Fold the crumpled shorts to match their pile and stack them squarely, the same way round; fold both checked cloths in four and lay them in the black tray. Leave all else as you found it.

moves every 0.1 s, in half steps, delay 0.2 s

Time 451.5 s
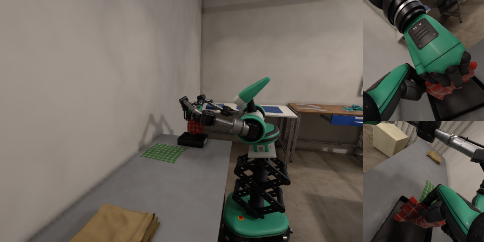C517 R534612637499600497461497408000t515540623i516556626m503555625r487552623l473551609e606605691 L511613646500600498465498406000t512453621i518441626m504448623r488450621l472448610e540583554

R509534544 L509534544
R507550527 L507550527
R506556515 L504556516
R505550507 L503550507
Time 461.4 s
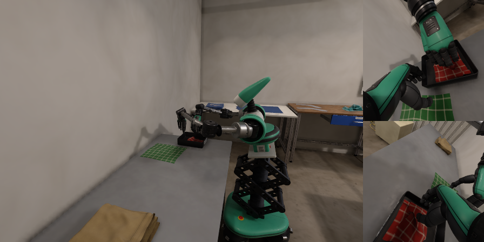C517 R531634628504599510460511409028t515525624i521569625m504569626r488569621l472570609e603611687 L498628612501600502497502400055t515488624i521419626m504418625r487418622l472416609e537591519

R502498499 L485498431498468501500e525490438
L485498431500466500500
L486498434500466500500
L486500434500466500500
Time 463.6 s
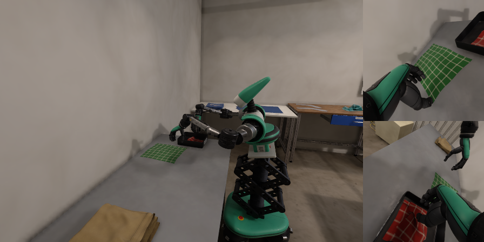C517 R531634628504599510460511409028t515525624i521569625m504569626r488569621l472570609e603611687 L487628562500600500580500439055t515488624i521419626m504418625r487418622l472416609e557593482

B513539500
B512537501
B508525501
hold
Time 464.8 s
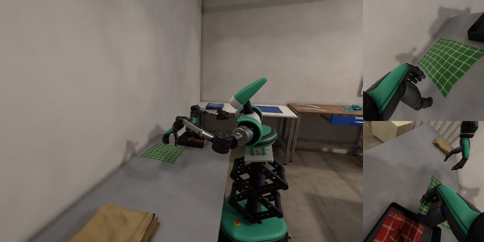C517 R520634615504599510460511409028t515525624i521569625m504569626r488569621l472570609e592611675 L475628549500600500580500440055t515488624i521419626m504418625r487418622l472416609e546593469

hold
R496498501500506500500t500497500i500502500m500502500r500503500l500503500 L496500500t500498500i500502500m500502500r500502500l500502500
R491498506498514501500t500492500i500508500m500508500r500508500l500509500 L491500504500498500500t500495500m500501500
R486496512497522503500t500489500i500511500m500510500r500510500l501509500 L486500508500496500500t500498500m500502500
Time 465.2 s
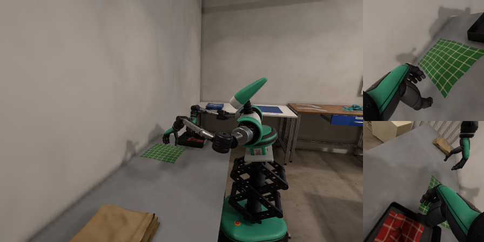C517 R520634616504599510460511409028t515525624i521569625m504569626r488569621l472571609e592611675 L476628550500600500580500440055t515488624i521419626m504418625r487418622l472416609e546593469

R480498515497528503500r500508500l500507500 L481502512500494500500t500495500i500502500
R476498516497530503500i500504500l500504500 L478502511500494500500t500501500i500501500
R476498514497532503500 L478504509500492500500t500501500
R475498512497532503500 L478504511501492502500
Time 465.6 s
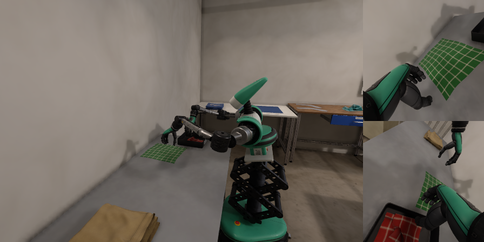C517 R516634618504600507446508416048t515515624i521579625m504578626r487579621l473580609e593611676 L472629551500600500581500442049t515484624i521421626m504420625r487420622l472418609e544593471

R474498510497532503500 L478506511501494502500
R472498511497532503500 L479506513500494500500
R470498512497532503500 L478508511500494500500
R470498510497530503500 L479508513498494501500
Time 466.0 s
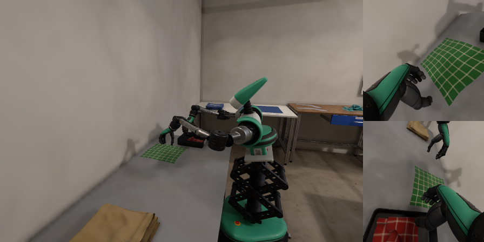C517 R511633620503600504428505430050t515514624i521579625m504579626r487580621l472582609e594611677 L468630553500600501584500446050t515486624i521421626m504420625r487420622l472418609e542592474

R470498510497530503500 L477510513500494500500
R469498508497532503500 L477510513500494500500
R467500509497532503500 L479510513501494502500
R467500509499532503500e491488493 L479510513499494503500
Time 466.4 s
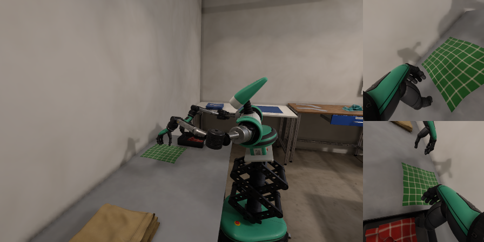C517 R505633622502600502415502447050t515514624i521579625m504579626r487580621l472582609e593611676 L463632556501600500586499450050t515486624i521421626m504420625r487420622l472418609e538592478

R467502509499532503500 L479512513501494502500
R465504505501532502500 L478512515500494500500
R463510504500530500500 L477514513
R460512503500530500500 L478516515500496500500
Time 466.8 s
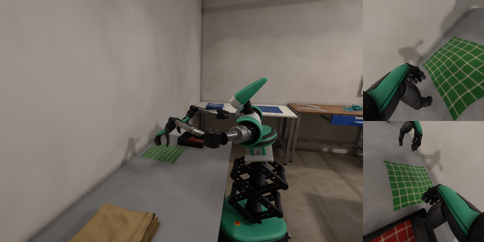C517 R498633624500600500405500468050t515514624i521579625m504579626r487580621l472582609e591609674 L459634559500600500588500453050t515486624i521421626m504420625r487420622l472418609e536592482

R458516504500532500500 L478520515
R458520502501532502500 L478522515501496502500e489496522
R458524502501532502500 L479522517501496502500e488496524
R457526500501532502500 L479522517e488502524
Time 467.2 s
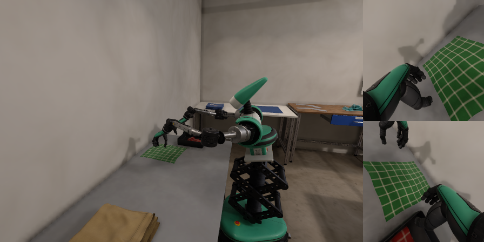C517 R490636625500600500401500489050t515514624i521579625m504579626r487580621l472582609e586609669 L454638562500600500590500455050t515486624i521421626m504420625r487420622l472418609e533593487

R457528500502532499500 L479526517500496500500
R452530500502532499500 L477528518
R452532498500532500500 L477530518501496502500
R451534496501532502500 L480530519501496502500
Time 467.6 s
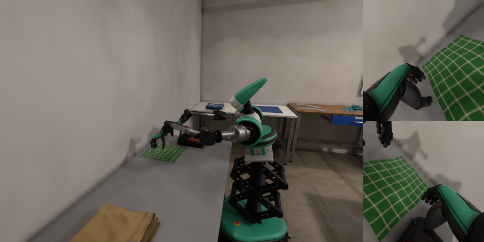C517 R481642625500600500401500512050t515514624i521579625m504579626r487580621l472582609e581609662 L450643565500600500591500458050t515486624i521421626m504420625r487420622l472418609e530593492

R454534497501530502500 L481530516
R460528497501526502500 L483526516500496500500
R469522497500520500500e484488448 L487518512
R482510499e488486470 L494510507
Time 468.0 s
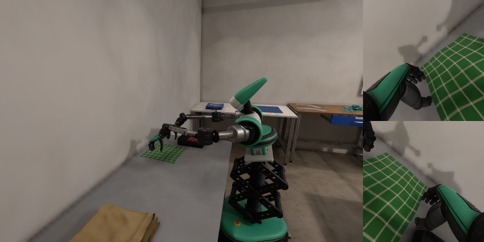C517 R471648625500600500405500533050t515514624i521579625m504579626r487580621l472582609e574608650 L445649569500600500592500460050t515486624i521421626m504420625r487420622l472418609e528595498

Re496492491
R500498500501500502500
R502498499
hold
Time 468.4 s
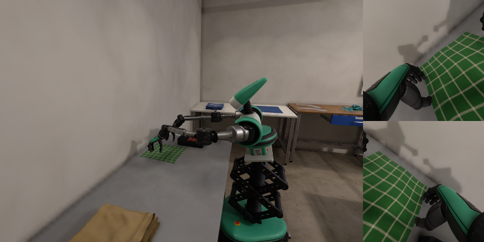C517 R468650624500600500408500539050t515514624i521579625m504579626r487580621l472582609e572607642 L444651570500600500592500461050t515486624i521421626m504420625r487420622l472418609e527597501

hold
R502520499 L502518499
R503540497e502506499 L504538499
R505556496e502512499 L506554498
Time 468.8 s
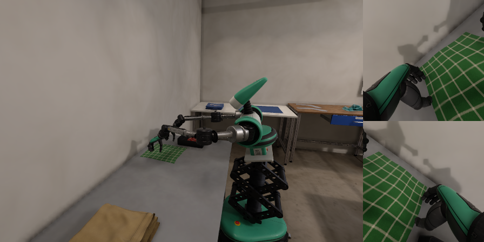C517 R468651624500600500408500539050t515514624i521579625m504579626r487580621l472582609e572607643 L444651570500600500592500461050t515486624i521421626m504420625r487420622l472418609e527597501

R503548497e501514497 L506550498
R505534496e499516498 L506532498
Re498506501
R502500499 L500498500
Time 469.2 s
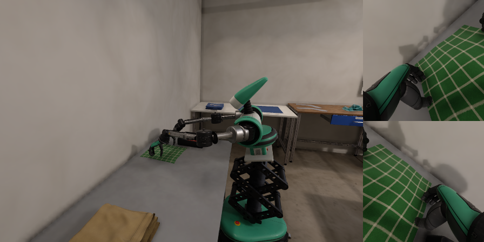C517 R468661624500600500408500539050t515514624i521579625m504579626r487580621l472582609e572609643 L445661570500600500592500461050t515486624i521421626m504420625r487420622l472418609e527599501

hold
L500498500
R500500500 L500500500
R500504500 L500504500
R500508500 L500508500
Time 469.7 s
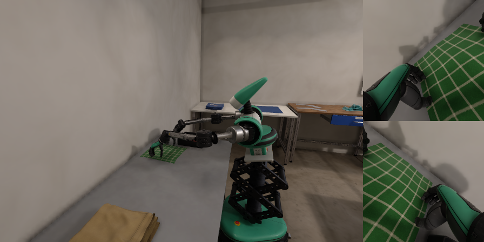C517 R468661623500600500408500539050t515514624i521579625m504579626r487580621l472582609e572610643 L445662569500600500592500461050t515486624i521421626m504420625r487420622l472418609e527600500

R500510500 L502510499
R500508500 L502510499
R499508498 L502508499
R500508500 L500508500
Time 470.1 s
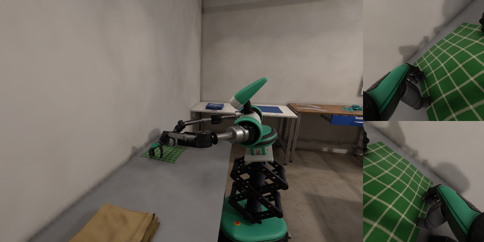C517 R468663624500600500408500539050t515514624i521579625m504579626r487580621l472582609e572611643 L445663570500600500592500461050t515486624i521421626m504420625r487420622l472418609e527601501

R502508499 L501508502
R503510501m500501500 L501510502
R500500500 L500496500
Li500499500
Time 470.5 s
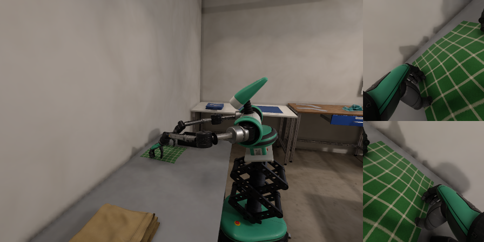C517 R468664623499600500408499539050t515514624i521579625m504579625r487580621l472582609e572611642 L445665570500600500592501461050t515486624i521421626m504420625r487420622l472418609e527602501

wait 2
L500498500
hold
Rm501501501 L500502500
R503504501 L500506500
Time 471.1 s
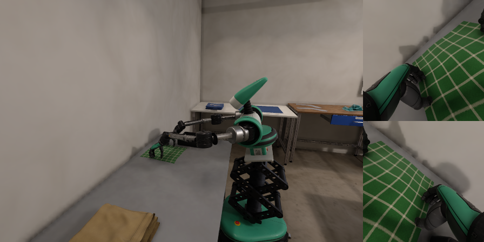C517 R468664623499600500408499539050t515514624i521579625m504579625r487580621l472582609e572611642 L445664569500600500592500461051t515486624i521420626m504420625r487420622l472418609e527602501

R503506501 L500508500
R500508500 L500510500
R500508500 L500514500
R500510500m499501501 L500514500498500501500
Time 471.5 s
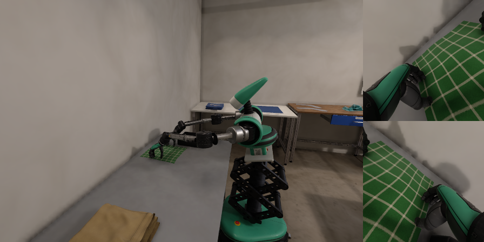C517 R468664623499600500408499539050t515514624i521579625m505579625r487580621l472582609e572611642 L445665569499600501592501461051t515486624i521420626m504420625r487420622l472418609e527602501

Lm500500501
hold
R498512501 L500514500500500500500
Rt501500500
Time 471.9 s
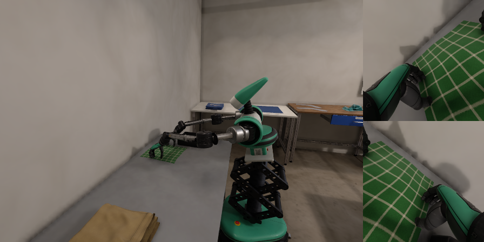C517 R468664623499600500408499539050t515514624i521579625m504580625r487580621l472582609e572612642 L445665570499600500592501461051t515486624i521420625m504420625r487420622l472418609e527602501

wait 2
Rt501502500i500499500m500499500r500496500l500496500 Lr500504500l500504500
Rt501509499i500495499m500498499r500494500l500494500 Lt501492500i500504500m500502500r500506500l500506500
Rt502517498i500491499m500495499 Lt502484498i500508499m500505499
Rt502520497i500490499m500494500r500496500l500497500 Lt502477496i500512498m500507498l500503500
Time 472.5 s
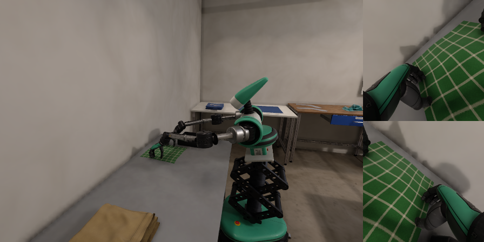C517 R468664623499600501408499538050t514514624i521579625m504579625r487579621l472581609e572612642 L445665570499600500592501461051t514486624i521420626m504420625r487420622l472419609e527602501

R499510503t502523495i500488498m500492499r500497500l500497500 L497512499t503474493i500514497m500509498r500504500l500504500
Rt501514497m500493500r500495500l500495500 L497512499t501484496m500507499r500505500l500505500
Rt500506499m500494500r500493500l500493500 Lt500493499i500507499m500506500r500507500l500506500
R502508499t498483504i500507502m500501502r500500501l501500500 L501510497t498518506i500493503m500498503r500500499l501500500
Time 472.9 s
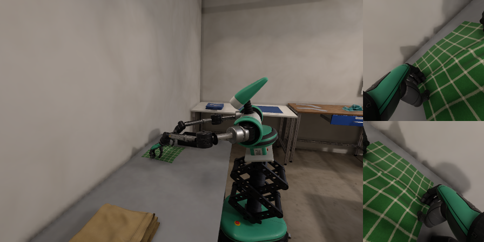C517 R468664623499600500408499539022t516534621i521569624m504573624r488573621l472575609e572612642 L445665570499600500592501461021t516465621i521431624m504428624r487426622l472424609e527602501

R502510499t498485505i500505503m500501503r500499500l500499500 L501512497t498517506i500495503m500499503r500501500l500501500
Ri500505503m500501503r500501500l500501500 Li500494503
Rt500497501i500502501m500502501r500496500l500496500 Lt500508501l500501500
Rt500505499i500497499m500499500r500494500l500494500 L499518498t500507501i500498501
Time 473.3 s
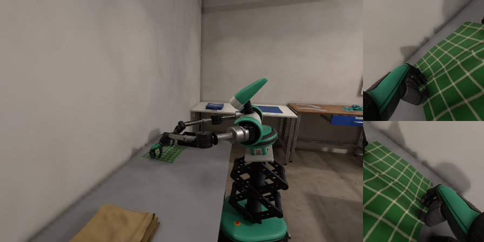C517 R468664623499600500408499539022t515531623i521567625m504568624r487570622l473572609e572612642 L445665570498600501592502461021t515468623i521433625m504432625r487430621l473428609e527602501

Rt500504499 Lt500508501
Rt500503500i500498500 Li500497501m500499501
Rt500500501 L501518497
Rt500498501i500501501m500501501 Lt500506501
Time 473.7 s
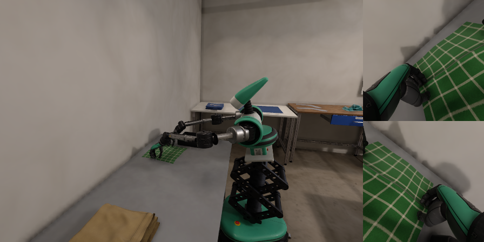C517 R469664623499600500408499539021t515531623i521566625m504568624r488564622l472566609e572612642 L445665570498600501592502461026t515473624i521433626m504432625r488431622l473429609e527602501

R498514501i500501500 Li500497500
R498514501500500496500m500500501r500499500l500499500 L499518498498500494500t500505501m500499500
R496514501498500490500 L497518499496500491500i501497500
R496512501496502489500 L497516499493500488500
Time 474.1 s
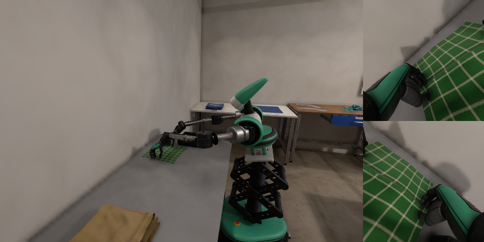C517 R469664623499600500408499539019t515532624i521566625m504567625r488563622l472565609e572612642 L445665570498600501592502461028t515475624i521432626m504432626r488431622l473429609e527602501

R498512501496502491500 Lt500503501
Rm500501501 Lt500502501i500494501m500496501r500497500l500497500
R504514499t500497500i500503501m500502501r500502500l500502500 L503518497499500496500t500499500m500495501
R506514498t500495500i500504501m500503501r500505500l500506500 L507518495t500499499i500492500m500493501r500496500l500496500
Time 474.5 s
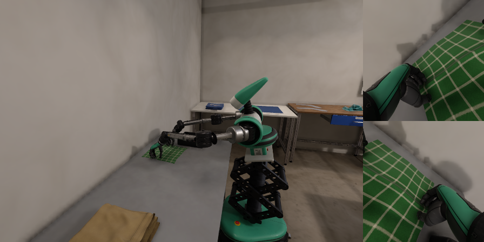C517 R468664623504600499408504539020t515530624i521565625m504566624r488562622l472564609e571611638 L445665570503600498592497461033t515480625i521432625m504432625r488431622l473429609e526602503

R506514498t500491501i500507501m500507501r500510500l500511500 L507518495t500500499i500491500m500492501r500497500l500497500
R506514498t500495500i500503500m500503500r500507500l500506500 L507518495l500499500
R506514498t500492500i500509500m500509501r500509500l500508500 L505516496t500504500i500490501m500492501r500496500l500496500
R506514498t500498500i500505500m500504501r500502500l500502500 L505516496m500492501
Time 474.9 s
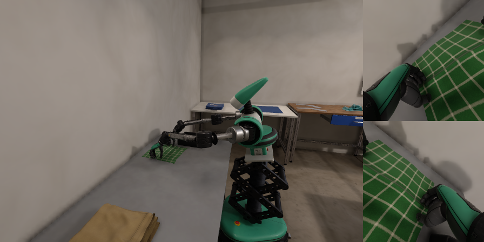C517 R469664623504600499408504539030t515524624i521569625m504569625r488569622l472572609e571611639 L446665569503600499592497461037t515479625i521426625m504427625r487427622l473425609e526602502

R506514498t500493500i500510500m500510501r500506500l500507500 L505516496t500505500i500490500m500490501r500495500l500495500
R506514498i500511500m500510501r500505500l500505500 L505518496i500491500
Rt500495500i500511501m500510501 L503518497m500493501l500498500
R501514502499500498500m500509502 L501518497499500498500m500495501
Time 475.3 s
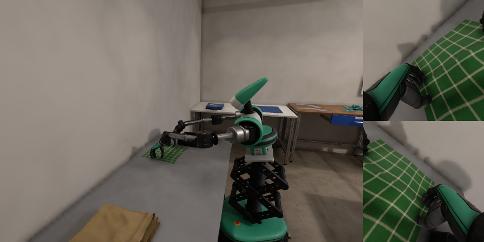C517 R471664622504600499408504539042t515518624i521575625m504575624r487576622l472578609e572611641 L447665569503600499592497461049t515483625i521419625m504420625r487422622l472420609e527602501

R499514503501500502500i501505501 L499518498501500502500i500498500
R499516503502500506500 L499520498502500506500i501500500m500498501
R499516503501500504500i501501500 Li500501501
Rm500503502 Lt501494499i500502500m500501500r500501500l500501500
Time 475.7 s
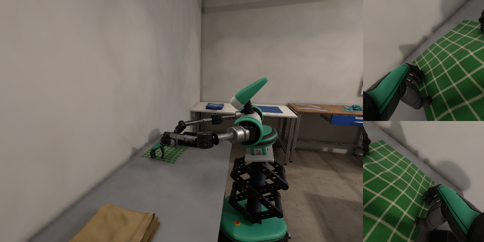C517 R471664622501600500408501539052t515515624i521583626m504581625r487579622l472581609e573612643 L448665569500600500592500461054t514485624i521416625m504418625r487421622l472419609e527602499

R498514501499500498500t500505500i500499500m500500501r500498500l500498500 Lt501488499i499506500m500504500
Rt500510499i499495500m500498500 Lt502480497i500510499m500506499
Rt501516498i499492500m500496500 Lt502481497i500509499r500501500
Rt501513498r500499500 Lt501490499m500505500r500504500l500503500
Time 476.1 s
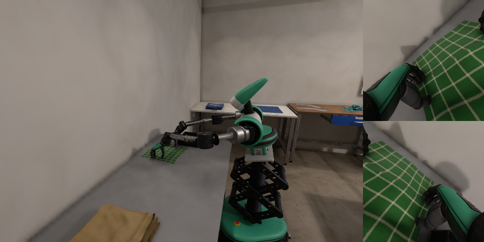C517 R471664622499600501408499539052t515516624i522583626m504581625r487578622l472580609e573612645 L447665569499600500592501461047t514480624i521419625m504418625r487422622l472420609e528602499

Rt500506499m500496500r500497500l500497500 Lt500501501i500504500m500504501r500505500l500505500
Ri500496499m500496500r500495500l500495500 Lt499519503i500497501m500499501r500498500l500498500
R498502501500500500500t499497501 L498502501500500500500t499519502i500496501
Rr500497500 Lt499520502i500495501m500497501
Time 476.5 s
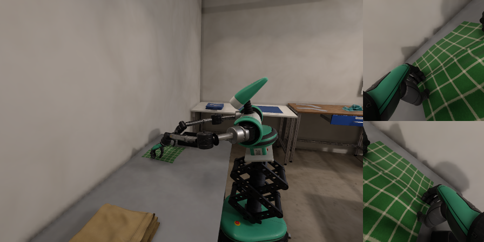C517 R471664622499600501408499539034t516529623i521578626m504578625r488576622l472578609e573612645 L447665569498600501592502461028t516468622i521425625m504424624r487425622l472423609e528602498

Rt500499501r500498500l500498500 Lt500516501m500498501
Rm500499500r500498500 Lt500512500i500499500
Rt500501500i500499500 Li500501500
Rm500499500l500499500
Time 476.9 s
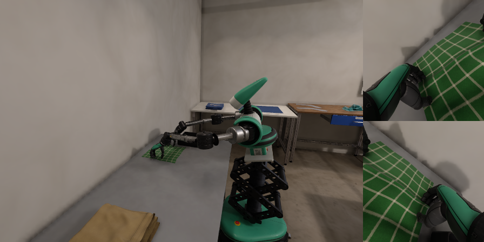C517 R470664622499600501408498539033t515527623i521575625m504575625r488572622l472574609e573612645 L447665569498600501592502462052t515487624i521420626m504421626r487421622l472419609e528602498

Rt500499500r500499500l500499500 Lt500502501
R500504500499500498500t500498501i500500501 L500508500t500501501
R500506500i500501501 L500510500499500498500t501500501
R500508500499500498500t500497501l501499500 L501512497t501499500
R500510500t500498500i501500500m500499501r500499500l501498500 L501512497t501498500
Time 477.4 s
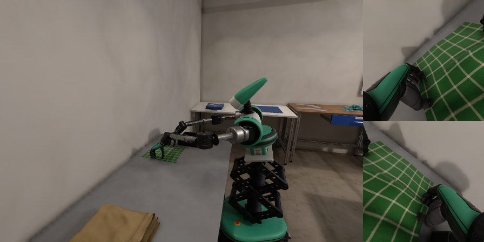C517 R470664622499600500408499539031t515527624i521574625m504574625r488570622l472572609e573612645 L447665569498600501592502462054t515490625i521421626m504421626r487421622l472419609e528602498

Rr500498500 Lt501497500
Rl500499500 Lt501497500
Lt501496500m500501499
Lt501495500
hold
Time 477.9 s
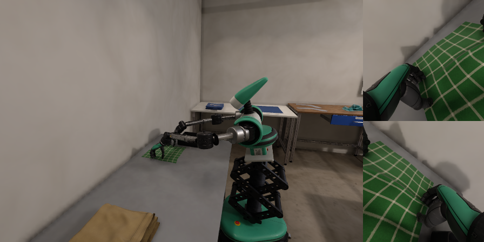C517 R470664622499600500408499539032t515526624i521574625m504573625r488568622l473570609e573612644 L447665569499600501592501462053t515489625i521421626m504421625r487421622l472419609e528602499

Lt501494500
L498512501
R498512501 L498512501499500498500t501494500
Lt501494500m500500501
L497514499
Ri500501500
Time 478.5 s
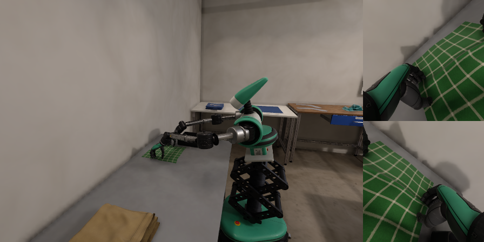C517 R470664622499600500408499539032t515526624i521574625m504573625r488568622l473570609e573612644 L447665569500600501592501462050t515486625i521421626m504421625r487421622l472419609e527602499

hold
Lm500499500
Lt501498499
R500510500
Lt501499499
Lt501500500m500498501
R500512500 Lt500499501i500501500m500500501r500501500l500501500
Rt500503500i499498500m500499500 Lr500506500l500506500
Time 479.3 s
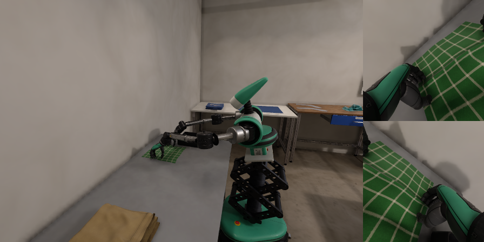C517 R470664622499600500408499539032t515526624i521574625m504573625r488568622l473570609e573612644 L447665569499600501592501462046t515483624i521422625m504422625r487421622l472419609e527602499

Rt501508499i499495500m500498500 Lt500491499i500506499m500502499r500507500l500507500
R500510500t501515496i499492498m500496499 Lt501480496i500511498m500506499
Rt502520494i500489498m500494499l500499500 Lt502470492i500516497m500509498r500503500l500503500
Rt501516495i500490498m500494499r500499500l500498500 Lt503472491i499516497m500509499r500503500l500503500
R500510500m500496500r500498500l500497500 Lt502483494i499513497m500508499r500505500l500505500
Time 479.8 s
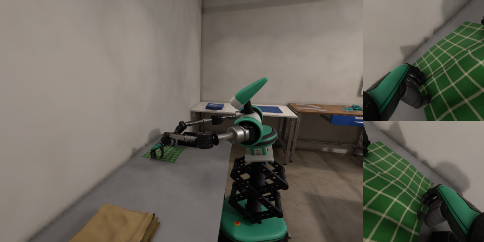C517 R470664622499600500408499539022t516533623i520570625m504571624r488568622l473570609e573612644 L447665569500600501592501462035t515476623i521427625m504424624r487427622l472425609e527602499

Rt500503500i500496500m500497501r500496500l500497500 L504510499t500494499i500508499m500506500r500507500l500507500
Rt498482506i500504502m500502502r500498500 L502512499t499501502i500504500r500507500l500507500
R503510501500500500500t499486505m500504502r500497500l500497500 L501512497500500500500t499502502m500503501r500506500l500506500
Rt499496502i500500501m500501501r500497500l500496500 Lt499502502r500505500l500505500
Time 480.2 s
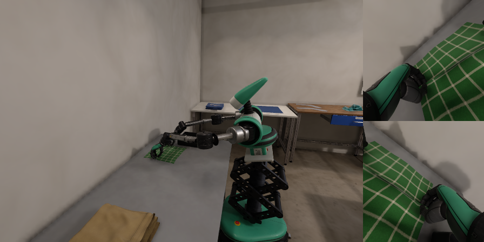C517 R470664622499600500408499539001t517547618i521562623m504564623r488566622l473568609e573612644 L447665569499600501592501462000t517452617i520439623m504435623r487432622l472430609e527602499

Rt501510497i500496499m500499500 L501514497i500504500m500502501r500504500
Rt501514496i500494499m500497500 Ll500503500
Rt502516493i500492497m500496499r500499500 L501516497t501493498i500507499m500503500r500502500
Rt501510496i500494498m500497500r500498500l500499500 Lr500502500l500502500
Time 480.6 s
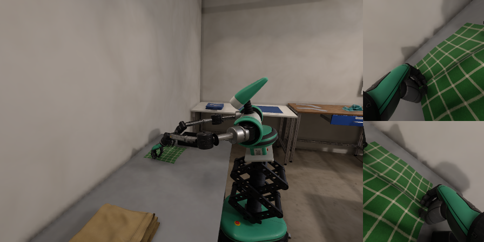C517 R470664622498600500408498539008t516540622i521562624m504564624r488562622l472564609e573613645 L447665569498600502592502462001t516455620i520441623m504439623r487439622l472437609e528603499

Lt500494498r500502500l500502500
Rt501506498i500495499l500499500 Lt500496499i500506499r500503500l500503500
Rt500505498r500499500l500499500 Lt500499500i500504499m500501501
Rt500503499i500496500m500500501 Lt499501501i500503500m500500501
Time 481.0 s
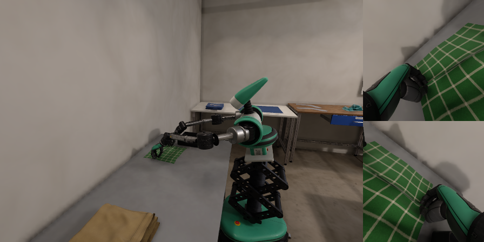C517 R470664622498600500408498539000t516546620i521560623m504561623r488560622l472563609e573613645 L447665569498600502592502462000t517455620i521442624m504441623r487442622l472440609e528603499

Rt500502500i500497500r500499500l500499500 Lt499503501i500502500
R498508501t500500501i500498500 L502514499t499505502i500501500m500499501r500501500l500501500
R500502500t500499501i500499500r500499500l500499500 L502508499t499505502i500500501
R500498500t499498501m500501501r500498500l500498500 L502502499t499505502i500499501
R500496500t499497501i500501500 Lr500501500l500501500
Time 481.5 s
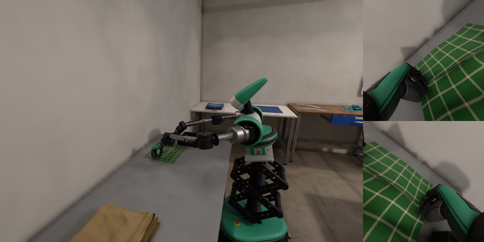C517 R470664622498600500408498539000t516545621i521559624m504560624r488559622l472561609e573613645 L447665569498600502592502462001t516459622i521443624m504442624r487444622l472442609e528603499

Rt499497501r500499500
R502498499t500494502i500502501m500502501r500502500l500502500 L505504496498500501500t500503500i500497500m500498500r500498500l500498500
R506500498501500502500t500490502i500503501m500502501r500505500l500505500 L507504495t500505501i500495501m500497501r500494500l500494500
R506500498t500486501i500507501m500506500r500509500l500508500 L509504496t500510501i500491501m500493501r500492499l500489500
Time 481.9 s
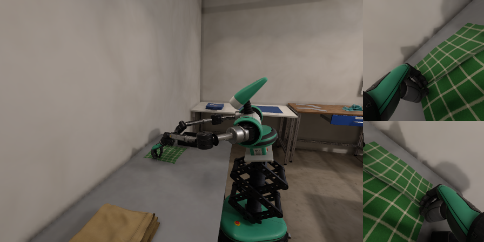C517 R470664622499600500408499539003t515542623i521560624m504561624r488557622l472559609e573612645 L447665569499600501592501462006t515463624i521443625m504441625r487445622l472443609e528602499

R507500497501500502500t500492500i500503500m500502500r500505500l500505500 L507504497500500500500t500506501i500495501m500496501r500493500l500493500
R506500498t500490500i500507500m500506500r500508500l500508500 L507504497t500512500i500490500m500491500r500491500l500491500
R506502498t500497500i500502500m500502500r500503500l500503500 L507504497t500506500i500496500m500496500r500496500l501498500
R505502496501500502500t500493500i500507500m500507500r500507500l500507500 L509504496499500503500t500512500i501491499m500491500r500493500l501493500
